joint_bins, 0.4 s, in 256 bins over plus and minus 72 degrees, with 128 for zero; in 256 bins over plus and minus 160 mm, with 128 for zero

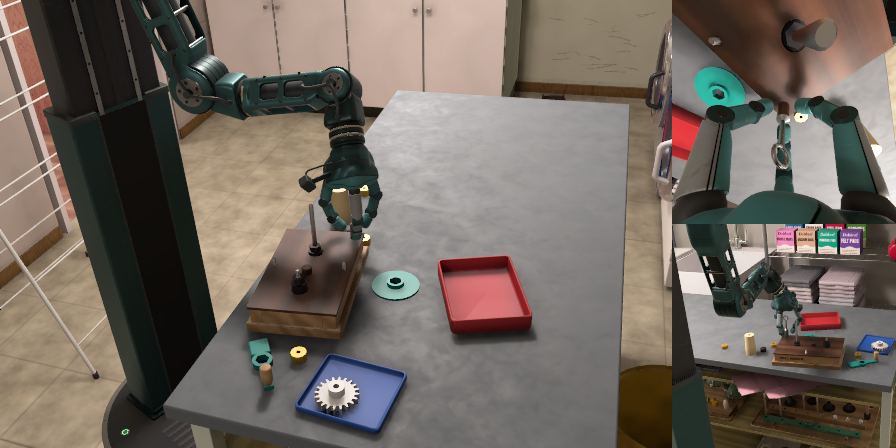R joints -26 10 88 -36 -81 -114, 456 114 77, 0 0 -100, -78 63 0, 30, tips 0 -23 152, 20 12 153, -20 12 153. Torso joints 822. Base. Camera 1213 -666 747, -61 59 -52, 73 68 -7

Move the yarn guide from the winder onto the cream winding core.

128 128 128 128 128 128 36 128 131 128 124 126 128 132 126 128 128 128 128 128
